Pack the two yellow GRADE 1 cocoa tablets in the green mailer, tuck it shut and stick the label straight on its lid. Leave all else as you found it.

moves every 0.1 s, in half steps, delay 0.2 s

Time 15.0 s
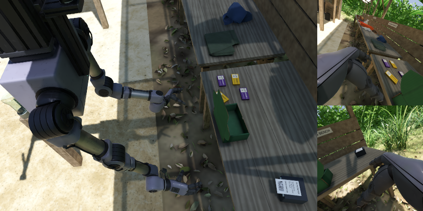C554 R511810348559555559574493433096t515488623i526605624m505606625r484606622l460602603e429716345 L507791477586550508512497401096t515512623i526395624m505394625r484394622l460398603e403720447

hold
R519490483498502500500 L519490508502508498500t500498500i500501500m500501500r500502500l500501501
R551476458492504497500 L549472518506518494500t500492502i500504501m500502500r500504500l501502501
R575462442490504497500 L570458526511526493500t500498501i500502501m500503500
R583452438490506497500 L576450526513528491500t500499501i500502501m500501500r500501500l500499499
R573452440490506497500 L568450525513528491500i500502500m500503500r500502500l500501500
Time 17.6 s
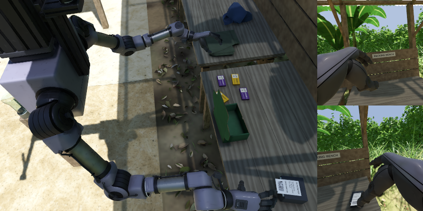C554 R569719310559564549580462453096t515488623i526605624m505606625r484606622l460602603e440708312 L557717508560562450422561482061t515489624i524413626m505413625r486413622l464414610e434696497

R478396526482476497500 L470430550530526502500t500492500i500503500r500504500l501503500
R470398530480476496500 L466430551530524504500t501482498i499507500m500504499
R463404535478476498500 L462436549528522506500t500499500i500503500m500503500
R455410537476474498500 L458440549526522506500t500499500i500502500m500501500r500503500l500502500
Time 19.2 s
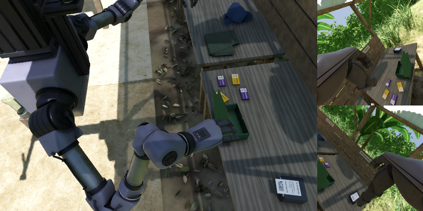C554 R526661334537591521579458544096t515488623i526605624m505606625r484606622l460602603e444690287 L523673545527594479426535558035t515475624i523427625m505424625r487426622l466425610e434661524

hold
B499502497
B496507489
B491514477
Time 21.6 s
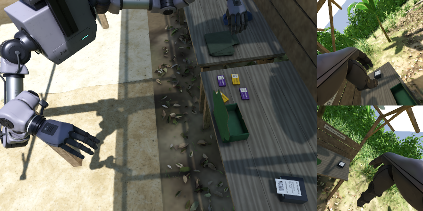C554 R419661334541590487586457472096t515488623i526605624m505606625r484606622l460602603e328690362 L571673480503594466492534594039t515480624i523426625m505426625r487426622l466425610e495661531

hold
hold
hold
hold
R500504500 L500504500
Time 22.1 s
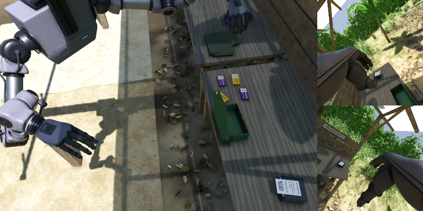C554 R419661334540591487586458473096t515488623i526605624m505606625r484606622l460602603e328690362 L571673480503594466492535594039t515480624i523426625m505426625r487426622l466425610e495661531

R500510500e500510500 L500510500e500510500
R500518500e500520500 L500518500e500520500
R500524500e502526498 L500526500e500528500
R500530500e500532498 L500530500e500532500
R500538500e500538500 L500536500e500538500
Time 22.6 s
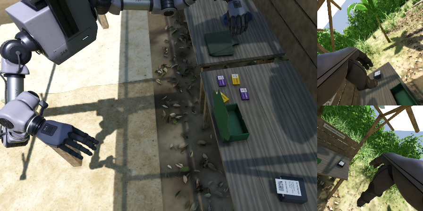C554 R419663334540591487586458472096t515488623i526605624m505606625r484606622l460602603e328693362 L571676480503594466492535594039t515480624i523426625m505426625r487426622l466425610e495664531

R500544500e498542500 L500542500e500542500
R500548500e498546504 L500550500e500546500
R500554500e494548506 L500556500e498548502
R500550500e496546504 L500550500e498546502
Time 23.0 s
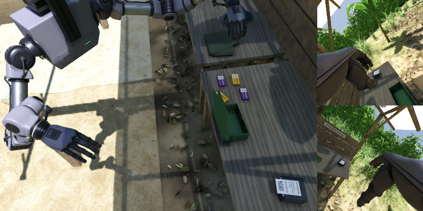C554 R419670334540591487586458473096t515488623i526605624m505606625r484606622l460602603e328700362 L571683480503594466492535594039t515480624i523426625m505426625r487426622l466425610e495670531

R500546500e498544502 L500544500e500544500
R500538500e500540498 L500538500e500540500
R500542500e500542500 L500540500e500542500
R500544500e500544500 L500542500e500544500
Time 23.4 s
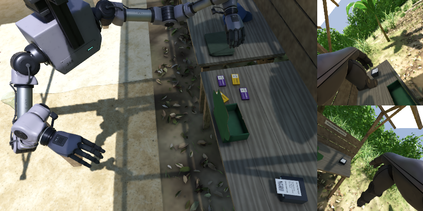C554 R419682334540590487586457472096t515488623i526605624m505606625r484606622l460602603e328711363 L571695480503594466492535593039t515480624i523426625m505426625r487426622l466425610e494682531

R500544500e500544500 L500544500e500544500
R500542500e500542500 L500544500e500544500
R500542500e500544500 L500544500e500544500
R500544500e500544500 L500542500e500542500
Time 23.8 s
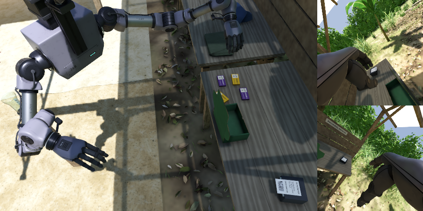C554 R419690334540591487586457472096t515488623i526605624m505606625r484606622l460602603e328718363 L571702480503594466492535594039t515480624i523426625m505426625r487426622l466425610e494689531

R500542500e500542500 L500540500e500542500
R500542500e500542500 L500542500e500542500
R500538500e502540498 L500540500e500540500
R500540500e502542500 L500540500e500542500
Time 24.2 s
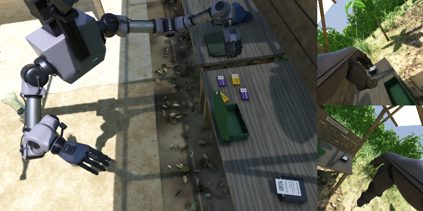C554 R419699334540591487586458472096t515488623i526605624m505606625r484606622l460602603e327727363 L571712480503594466492535594039t515480624i523426625m505426625r487426622l466425610e494698531

R500544500e500544500 L500544500e500544500
R500544500e500544500 L500544500e500544500
R500542500e500542500 L500542500e500544500
R500544500e498544502 L500544500e500544500
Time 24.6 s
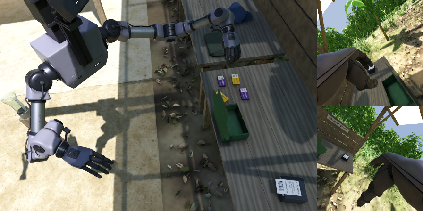C554 R419708334540591487586458472096t515488623i526605624m505606625r484606622l460602603e328736363 L571720480503594466492535594039t515480624i523426625m505426625r487426622l466425610e494707531

R500544500e498544502 L500544500e500544500
R500542500e500542500 L500542500e500542500
R500542500e500542500 L500542500e500542500
R500540500e500540500 L500540500e500542500
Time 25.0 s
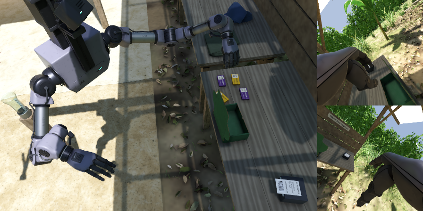C554 R419717334540590487586457472096t515488623i526605624m505606625r484606622l460602603e327745363 L571730480503594466492535594039t515480624i523426625m505426625r487426622l466425610e494716531

R500540500e500540498 L500540500e500542500
R500542500e500542500 L500542500e500542500
R500540500e500542500 L500540500e500542500
R500542500e500542500 L500542500e500542500
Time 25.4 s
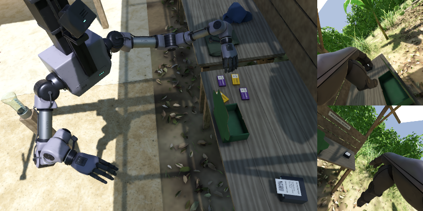C554 R419725334540591487586457473096t515488623i526605624m505606625r484606622l460602603e328754363 L571738480503594466492535594039t515480624i523426625m505426625r487426622l466425610e494724531

R500544500e500544500 L500544500e500544500
R500544500e500542500 L500542500e500542500
R500542500e500542500 L500542500e500542500
R500544500e500544500 L500544500e500544500
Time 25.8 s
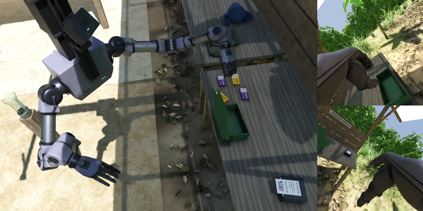C554 R419734334540591487586458472096t515488623i526605624m505606625r484606622l460602603e328763363 L571747480503594466492535594039t515480624i523426625m505426625r487426622l466425610e494733531

R500542500e500544500 L500544500e500544500
R500544500e500544500 L500544500e500544500
R500542500e500542500 L500542500e500542500
R500542500e500542500 L500542500e500542500
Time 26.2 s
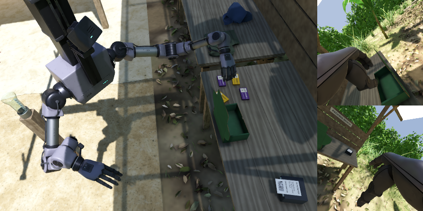C554 R419743334540591487586458472096t515488623i526605624m505606625r484606622l460602603e328772363 L571756480503594466492535594039t515480624i523426625m505426625r487426622l466425610e494742531

R500542500e500544500 L500542500e500542500
R500542500e500542500 L500542500e500542500
R500538500e502540498 L500538500e500540500
R500532500e504536494 L500532500e502538498
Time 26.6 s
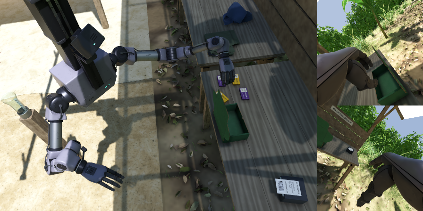C554 R419752334540591487586458472096t515488623i526605624m505606625r484606622l460602603e328781363 L571765480503594466492535594039t515480624i523426625m505426625r487426622l466425610e494751531

R500524500e506532494 L500524500e502532498
R500518500e504522496 L500518500e502524500
R500510500e500512500 L500510500e500512500
hold
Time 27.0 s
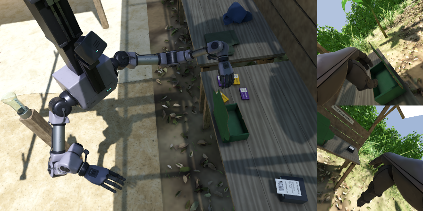C554 R419759334540591487586458472096t515488623i526605624m505606625r484606622l460602603e328789362 L571772480503594466492535594039t515480624i523426625m505426625r487426622l466425610e495759531

hold
hold
hold
R500506500 L500506500
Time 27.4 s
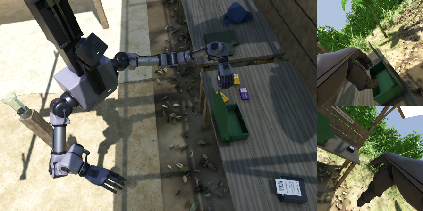C554 R419760334540591487586457472096t515488623i526605624m505606625r484606622l460602603e328790362 L571773480503594466492535594039t515480624i523426625m505426625r487426622l466425610e495761531

R500516500e500516500 L500516500e500516500
R500530500e502530500 L500530500e500530500
R500542500e500542502 L500544500e500542500
R500552500e494546506 L500552500e498546502
R500554500e494548506 L500554500e498548502
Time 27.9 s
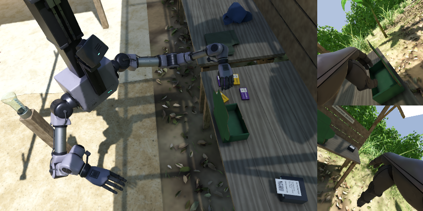C554 R419764334540591487586458472096t515488623i526605624m505606625r484606622l460602603e328793362 L571777480503594466492535594039t515480624i523426625m505426625r487426622l466425610e495764531

R500546500e498544502 L498546500e500544502
R500540500e500542500 L500540500e500542500
R500540500e500542498 L500540500e500542500
R500542500e500544500 L500542500e500542500
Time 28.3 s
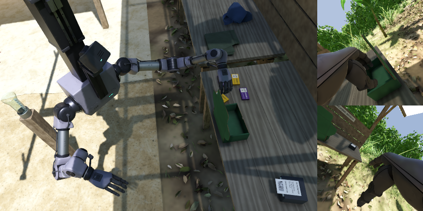C554 R419775334540590487586457472096t515488623i526605624m505606625r484606622l460602603e327805363 L571788480503594466492535594039t515480624i523426625m505426625r487426622l466425610e494775531

R500542500e500544500 L500542500e500542500
R500542500e500542500 L500542500e500540500
R500540500e500540500 L500540500e500540500
R500540500e500540500 L500540500e500540500
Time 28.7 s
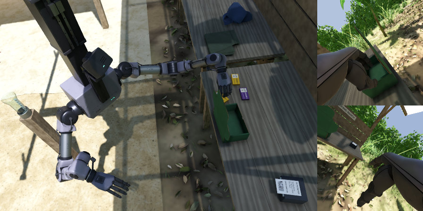C554 R419783334540591487586457472096t515488623i526605624m505606625r484606622l460602603e328812363 L571796480503594466492535594039t515480624i523426625m505426625r487426622l466425610e494782531

R500530500e504536494 L500530500e502536498
R500518500e507524493 L500516500e502526498
R500506500
hold
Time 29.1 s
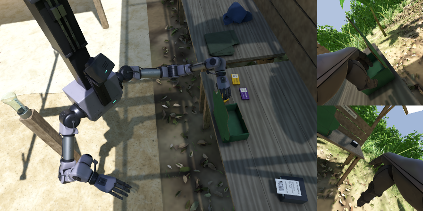C554 R419791334540591487586458473096t515488623i526605624m505606625r484606622l460602603e328821362 L571804480503594466492535594039t515480624i523426625m505426625r487426622l466425610e495792531

hold
hold
L500506496
L506526476500502500500
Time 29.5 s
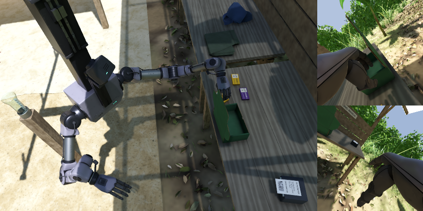C554 R419792334540591487586458473096t515488623i526605624m505606625r484606622l460602603e328821362 L571804480503594466492535594039t515480624i523426625m505426625r487426622l466425610e495792531

L511550457t500499500i500501500m500502500r500502500l500501500
L510556455500502500500t500498500m500501500l501503500
L507552466t500493499i500503500m500501500r500505500l501505500
L504548480t500498500m500502500r500502500l500501500
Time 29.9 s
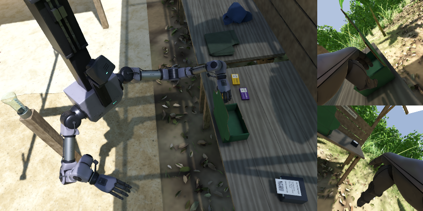C554 R419792334540591487586458472096t515488623i526605624m505606625r484606622l460602603e328821362 L572811475502594465493535594038t515480624i523427625m505427625r487427622l466425610e495794524

L501546486t500501500i500499500m500501500r500502500l501503500
L501528490t500497500i500502500m500502500r500501500l500502500
Lt500501500i500501500l500501500
Li500500501m500501500l500501500
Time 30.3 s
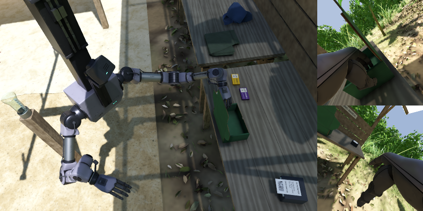C554 R419792334540591487586458472096t515488623i526605624m505606625r484606622l460602603e328821362 L573820471502594466493534594033t515477624i523429625m505428625r487430622l467428610e495797522

Lt500496500i500502500m500502500r500504500l501504500
Lt500500501i500501500m500501500r500501500l500501500
Lt500497500i500505499m500504500r500504500l501504500
Lt500496500i500505500m500505500r500505500l501506500
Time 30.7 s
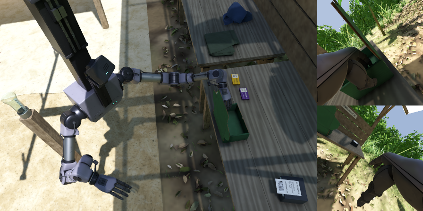C554 R419792334540591487586458472096t515488623i526605624m505606625r484606622l460602603e328821362 L573821470502594466493534594030t515475624i523430626m505430625r487433622l468432610e495797521

hold
Lt500496500i500504500m500505500r500505500l501506500
Lt500496500i500505500m500505500r500505500l501506500
Li500505500m500505500r500505500l501506500
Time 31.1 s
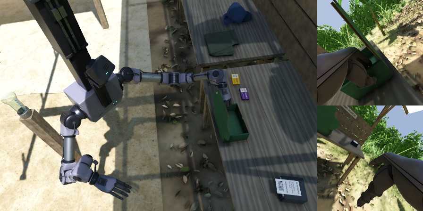C554 R419792334540591487586458472096t515488623i526605624m505606625r484606622l460602603e328821362 L573821470502594466493534594022t515472624i522435625m505435625r488437622l469437610e495797521

Lt500496500i500505500m500505500r500505500l501506500
Lt500501500i500505500m500505500r500505500l500502499
Lt500501500i500505500m500505500r500505500l500501499
Li500505500m500505500r500505500
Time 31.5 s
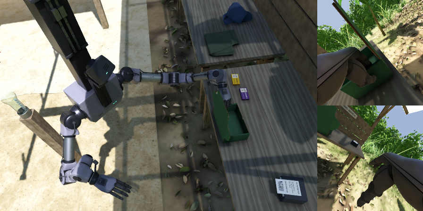C554 R419792334540591487586458472096t515488623i526605624m505606625r484606622l460602603e328821362 L573821470502594466493534594013t515469624i522440625m505441625r488443622l470443610e495797521

Li499505500m500505500
Lt500497500i500501500m500500499r500501500l500499500
Lt500491498i500502499m500500499r500502499
R500500500 Lt501486496i500504498m500501499r500502499
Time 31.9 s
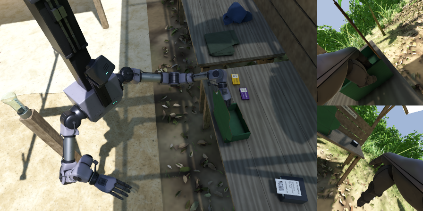C554 R419792334540591487586458472096t515488623i526605624m505606625r484606622l460602603e328821362 L573821470502594466493534594009t515470625i521446626m505447626r489448622l470444609e495797521

Lt501486496i500506497m500503499r500503499
L500500500t501486496i499508497m500504498
hold
Lr500504498
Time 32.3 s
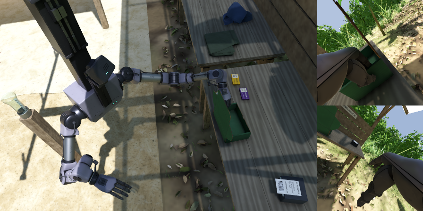C554 R419792334540591487586458472096t515488623i526605624m505606625r484606622l460602603e328821362 L573821470502594466493534594007t515467624i521446625m505446625r489448622l470443609e495797521

Lm500504499
L498500500500498500500
L488500495500484500500
L477498488500470500500
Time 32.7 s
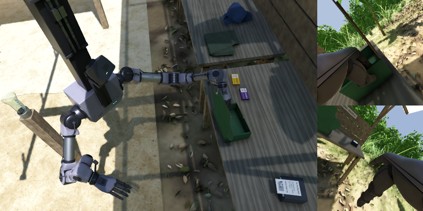C554 R419792334540591487586458472096t515488623i526605624m505606625r484606622l460602603e328821362 L573821470502594466493534594006t515467624i521446625m505447625r489448622l470443609e495797521

L467500481500464500500
L468500477500462500500
L472500472498462500500
L474498472498462500500
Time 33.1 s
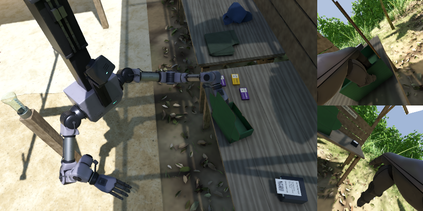C554 R419792334540591487586458472096t515488623i526605624m505606625r484606622l460602603e328821362 L568821467509594468474533591006t515468624i521446625m505447625r489448622l470443609e489805532

L476500470498462500500
L476500468498462500500
L481500466498462500500
L483500465500460500500
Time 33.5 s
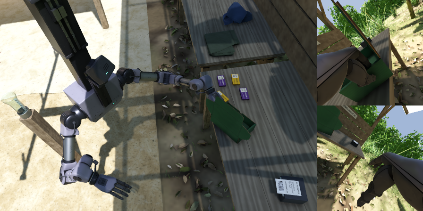C554 R419792334540591487586458472096t515488623i526605624m505606625r484606622l460602603e328821362 L563821462518594471450534580006t515468624i521446625m505447625r489449622l470443609e482811539

L487498463500460500500r500502499
L489498463500462500500
L491500463500460500500
L493500461500460498500
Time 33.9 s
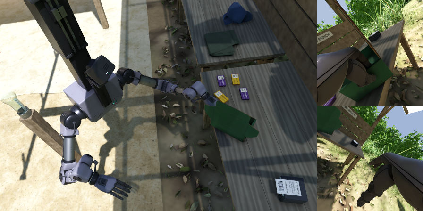C554 R419792334540591487586458472096t515488623i526605624m505606625r484606622l460602603e328821362 L560821454526594478428534561006t515468624i521446625m505447625r489448622l470443609e475825523

L497500460502462498500
L501500458502460500500
L503500458502462500500
L505500458502462500500
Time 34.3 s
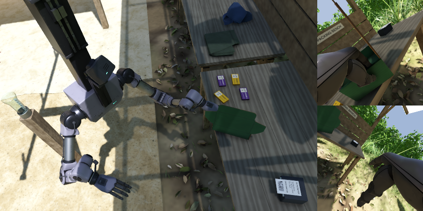C554 R419792334540591487586458472096t515488623i526605624m505606625r484606622l460602603e329821362 L559821447531594484416535541006t515468624i521446625m505447625r489448622l470443609e471831505

L509502461502462500500
L511502459500460500500
L513500459500460500500
L517498459502462500500
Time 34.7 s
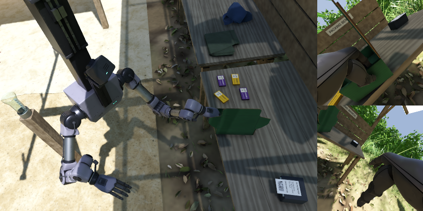C554 R419792334540591487586458472096t515488623i526605624m505606625r484606622l460602603e329821362 L561821438533594495407534512006t515468624i521446625m505447625r489448622l470443609e465829479

L521500462502462498500
L523500464502462498500
L523500466500462500500
L527498466500462500500
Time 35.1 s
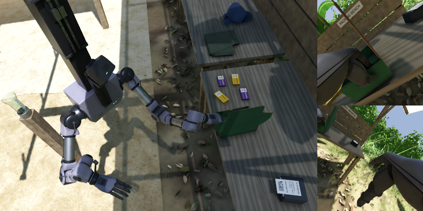C554 R419792334540591487586458472096t515488623i526605624m505606625r484606622l460602603e328821362 L564821431534594504407534489006t515468624i521446625m505447625r489448622l470443609e465823468

L529498466500462498500
L528498470500464498500t501490498i500505498m500502499r500502499
L517500483500478500500t500497499i500502499m500501499r500501500
Lt500500499i500499500m500499500r500499500
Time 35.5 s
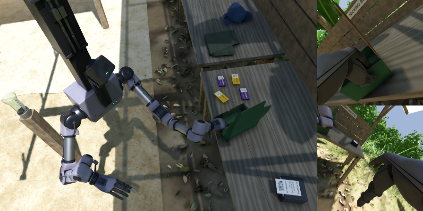C554 R419792334540591487586457472096t515488623i526605624m505606625r484606622l460602603e328821362 L570820424532594513413534464006t515468624i521446625m505447625r489448622l470443609e469809457

Lt500501500l500499500
L500502502500500500500i500499500m500499500r500499500l500498500
Lt500501500i500499500m500499500r500499500
Lt500502500i500497500m500497500r500497500l499497500
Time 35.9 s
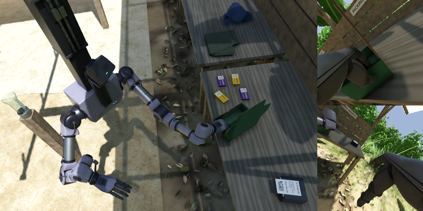C554 R419792334540591487586458472096t515488623i526605624m505606625r484606622l460602603e328821362 L571821423531594515416534459010t515470624i521445626m505446626r489446622l470443609e472801454

Lt500506500i501492500m500492500r499492500l499493500
L498502500t500508500i501489500m500487500r499487500l498492500
Lt500505500i501491500m500490500l498492500
Lt500501500r499493500
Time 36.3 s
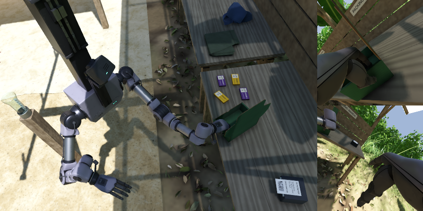C554 R419792334540591487586458472096t515488623i526605624m505606625r484606622l460602603e328821362 L571820423531594515416534458019t515474625i522439625m505440625r488441622l469437609e472801454

Lt500498500
Lt500497500
hold
hold
L492472497t500502500i500497500m500497500r500498500l500498500
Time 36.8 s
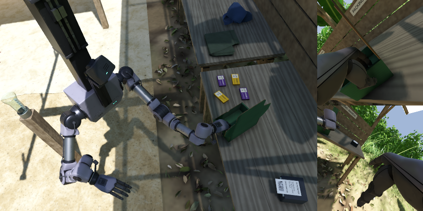C554 R419792334540591487586458472096t515488623i526605624m505606625r484606622l460602603e328821362 L571821423531594515416534458028t515475625i522432625m505432625r487431622l467431609e472801454

L486446495t500501500i500499500m500498500r500499500l500499500
L488436497500504500500t500504500i500496500m500496500r500496500l499496500
L494444506500512500500t500501500i500499500m500499500r500499500l500499500
L501452518500522500500t500503500i500497500m500497500r500497500l499497500
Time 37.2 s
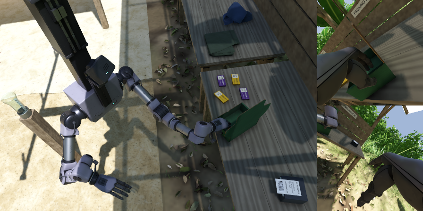C554 R419792334540591487586458472096t515488623i526605624m505606625r484606622l460602603e328821362 L569813422531594515416534459030t515476625i522431625m505430625r487430622l467430609e471801453

L508462531500532500500t500501500i500499500m500499500r500500499l500499500
L513468535500538500500t500503500i500498500m500498500r500498500l500498500
L515468537500540500500t500501500i500499500r500499500
L517472537500540500500t500502500i500498500m500498500r500498500l500498500
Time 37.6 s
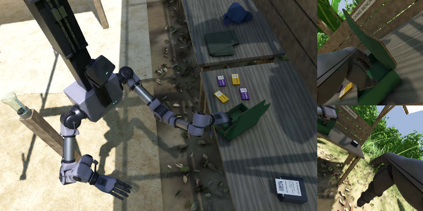C554 R419792334540591487586458472096t515488623i526605624m505606625r484606622l460602603e328821362 L570803427533594508409534478036t515478625i523428626m505428625r487428622l466427609e472806458

L517478539500538500500i500499500m500499500
L517484541500538500500
L517490543500538500500
L518498546500538500500
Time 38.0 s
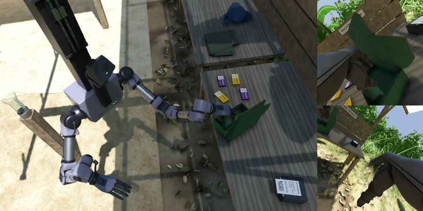C554 R419792334540591487586457472096t515488623i526605624m505606625r484606622l460602603e328821362 L573799434534594499406534501039t515480624i523426626m505426625r487426622l466425609e476809465

L518504546500538500500
L520506546500538500500
L520508546498538500500
L520510548498540500500
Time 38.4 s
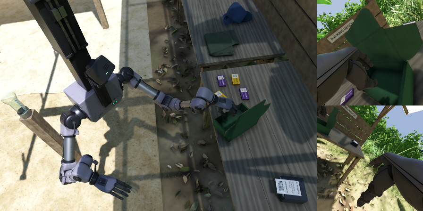C554 R419792334540591487586457472096t515488623i526605624m505606625r484606622l460602603e328821362 L577798443533594491410534527039t515480624i523426626m505426625r487426622l466425609e482812480

L520510550500540500500
L520510548500538502500
L520510548498538502500
L522510546498538502500
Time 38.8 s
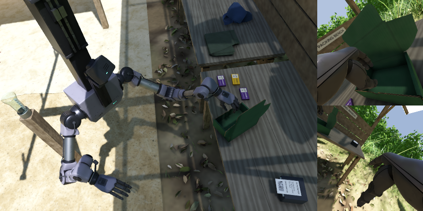C554 R419792334540591487586457472096t515488623i526605624m505606625r484606622l460602603e328821362 L581800452529594482421534552039t515480624i523426626m505426625r487426622l466425609e488811499

L522510546500538500500
L522510546500538500500
L520510546498538500500
L520510548498538502500
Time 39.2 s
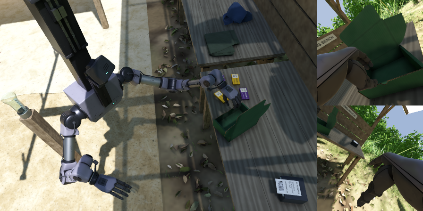C554 R419792334540591487586457472096t515488623i526605624m505606625r484606622l460602603e328821362 L585802462523594475439534571039t515480624i523426626m505426625r487426622l466425609e492804513

L519508544500536502500
L512504525500522500500
hold
hold
